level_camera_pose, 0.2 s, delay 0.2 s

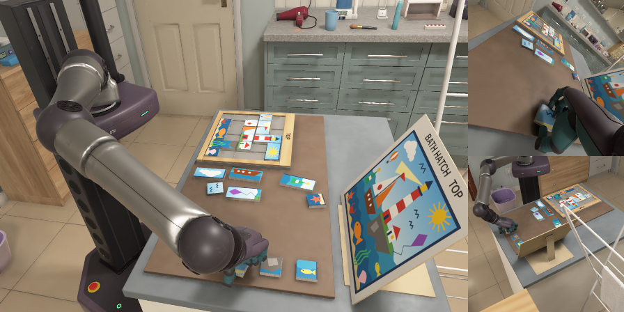R -21 569 405, 0 100 0, 44 0 90, 22, tips 16 21 106, 17 72 107, 6 44 71, -10 40 63, -21 39 57. Camera 579, -3 58 81, 100 5 0
R495642351500600500544500590022t500500500i500500500m500500500r500500500l500500500

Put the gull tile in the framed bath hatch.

R498634366500600500558500582008t501510497i502490497m500500495r500500495l500501496
